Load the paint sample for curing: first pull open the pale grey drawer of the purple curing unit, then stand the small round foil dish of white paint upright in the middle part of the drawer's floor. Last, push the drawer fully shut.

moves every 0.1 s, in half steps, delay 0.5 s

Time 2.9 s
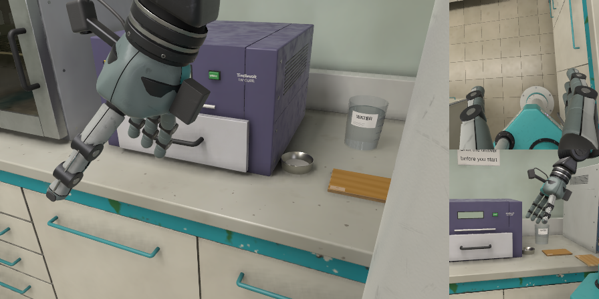C527 R472541324453587512539508592106t500436622i519562623m500562623r481562623

hold
R499502506t500503500i500496500m500496500r500496500
R499504516501500497500t500507500i500493500m500493500r500493500
R498510533503500493500t500510500i500491500m500491500r500491500
R495516552505502489500t500510499i500490499m500490499r500490499
R493522573507502485500t500509499i500490499m500490499r500490499
R491528589507502483500t500508500i500490500m500490500r500490500
R491532599509502482500t500506500i500490500m500490500r500490500
R490532604511504480500t500506500i500489500m500489500r500489500
R490530604511504480500t500507500i500488500m500488500r500488500
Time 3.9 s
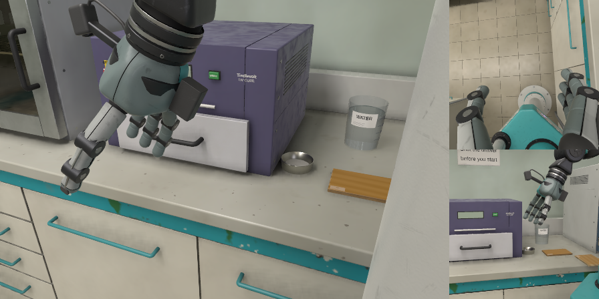C527 R471542329455588513539506592094t500444622i519554624m500554624r481554624

R490532604511502480500t500508499i500494500m500494500r500494500
R490532604511502480500t500509499i500495500m500495500r500495500
R490532604511504480500t500510500i500496500m500496500r500496500
R490532604512504482500t500510500
R489532603512502482500t500504500i500496500m500496500r500496500
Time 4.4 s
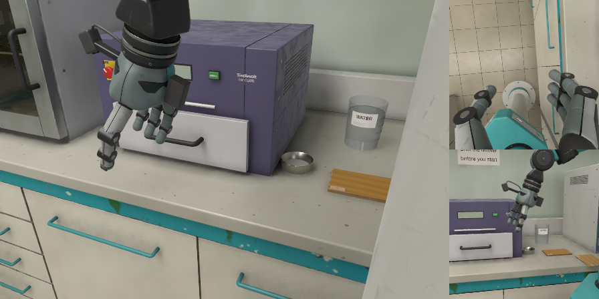C527 R469550354471593521541492591068t500454622i519538623m500538623r481538623

R490532602511502480500t500516497i500489498m500489498r500489498
R490532602511504480500t500502500i500499500m500499500r500499500
R490532604511504480500t500501500
R490534604514502481500t500497501i500505501m500505501r500505501
R490534602512502482500
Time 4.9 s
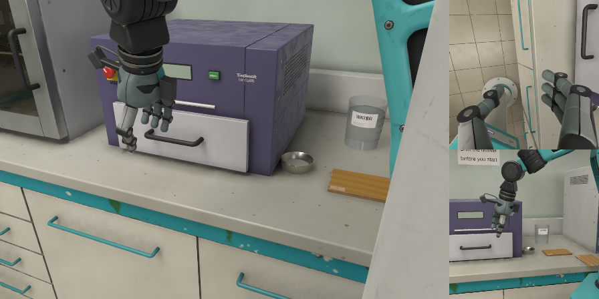C527 R466558382488595530540477589049t500466622i519530623m500530623r481530623

R489532600511502480500
R491530592510502483500t500499500
R490526577510502486500
R496518557508502490500
R496512537504500492500
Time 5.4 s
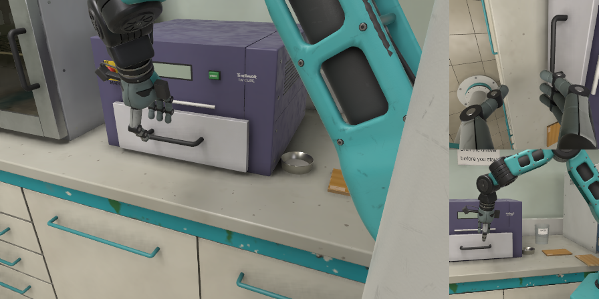C527 R463567409505592539537462585043t500470622i519528623m500528623r481528623

R499504520504500495500
hold
hold
hold
R502510503t500502500i500498500m500498500r500498500
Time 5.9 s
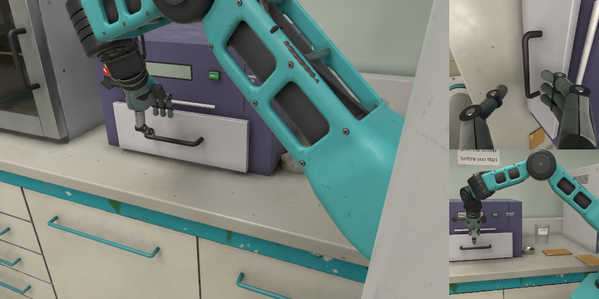C527 R461573430518587545533451581045t500469622i519529623m500529623r481529623

R506522508t500505500i500495500m500495500r500495500
R511536516i500495500m500495500r500495500
R512546521t500505500i500495500m500495500r500495500
R516552523t500505500i500495500m500495500r500495500
R515552521t500505500i500495500m500495500r500495500
R513540518t500505500i500495500m500495500r500495500
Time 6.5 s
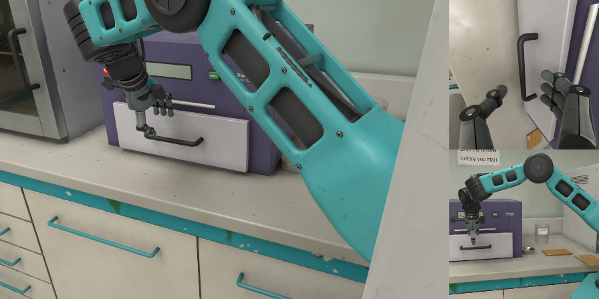C527 R461574432519587546532450580045t500469622i519529623m500529623r481529623

R508528511t500505500i500495500m500495500r500495500
R505514507t500505500i500495500m500495500r500495500
Rt500505500i500495500m500495500r500495500
Rt500505500i500495500m500495500r500495500
Rt500505500i500495500m500495500r500495500
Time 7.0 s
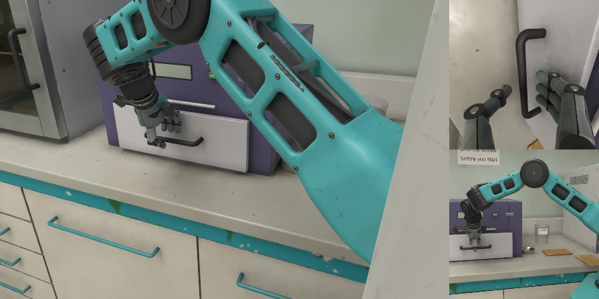C527 R464585436519587546532450580032t500475622i519522623m500522623r481522623

Rt500505500i500494500m500494500r500494500
R497500492t500505500i500494500m500494500r500494500
R494500485t500505500i500494500m500494500r500494500
R488500472t500505500i500494500m500494500r500494500
R481500455t500505500i500499499m500499499r500498499
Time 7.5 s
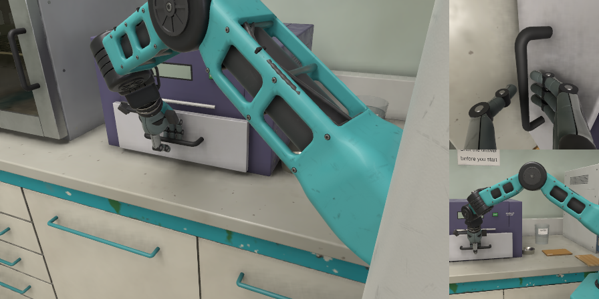C527 R466590439519587546532450580018t500482622i519515623m500515623r481515623

R472500435500500500500t500505500i500498498m500498498r500498498
R468498422t500505500
R463498416t500502499i500495499m500495499r500495499
R463498411t500506497i500492498m500492498r500492498
R463498411t500510494i500490497m500490497r500489497
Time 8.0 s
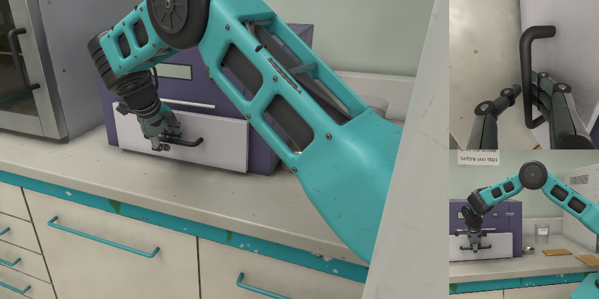C527 R465590436519586546532450580006t500489622i519510625m500510625r481510625

R463500411t500511493
R463498411t500512493i500492497m500492497
R463496411t500511494m500492496
R464496413
R466496416i500494498m500492497
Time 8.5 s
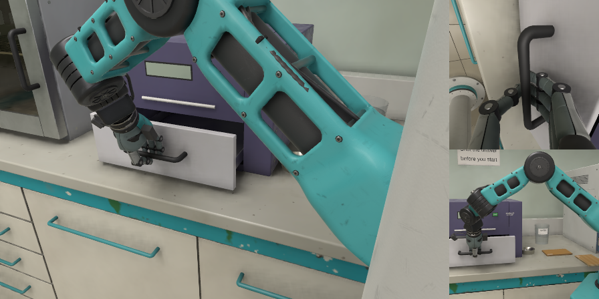C527 R457590416519586547532450580000t500494622i519507624m500507624r481507624

R473496429
R477496443
R485496461
R490496475
R496496488
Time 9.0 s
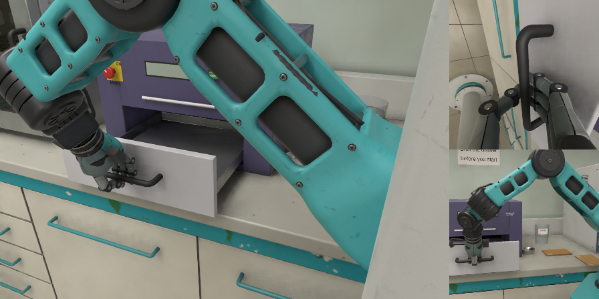C527 R448590395519587546532450580000t500495621i519504623m500505623r481504623

hold
hold
R501496502500502500500t500509496i500496498m500494498r500496498
Rt500503498i500498499m500498499r500498499
R501496502500502500500t500499500i500501500m500500499r500501500
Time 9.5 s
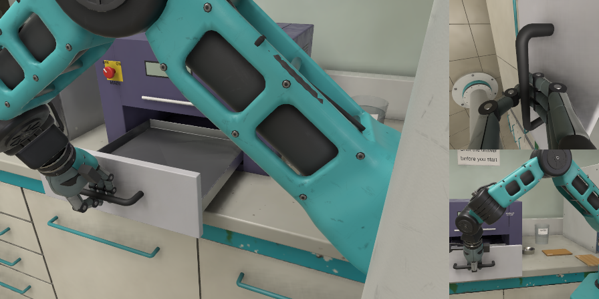C527 R442590380519587546532450580000t500495621i519504623m500504623r481504623

R501496502500504500500m500501500
Ri500501500r500501500
R500496500500502500500t500500499i500501500m500501500r500501500
R499492496500502500500t500499499i500503500m500503500r500503500
R496482491t500495499i500508500m500507500r500508499
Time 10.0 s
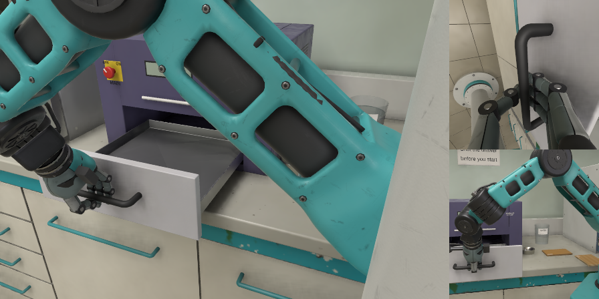C527 R441590379519587546533450580000t500493621i519504623m500505624r481504623

R492466481t500490500i500512500m500510500r500512499
R490448475t500486499i500514499m500513499r500515498
R495430475499502503500t500485499i500514499m500513499r500513499
R502416482498504504500t500488500i500512500m500512500r500510500
R513406494496506508500t500489500i500510500m500511500r500509501
